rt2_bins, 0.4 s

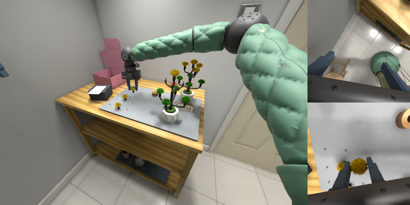R 776 154 95, 0 0 -100, -10 -100 0, 37. L 519 633 284, 0 0 -100, 0 -100 0, 110. Base. Head 1 35. Camera 148 8 421, 82 1 -57, 1 -100 1

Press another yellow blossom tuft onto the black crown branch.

0 93 88 176 128 128 154 208 128 128 128 128 128 128 0 128 128 128 128 128
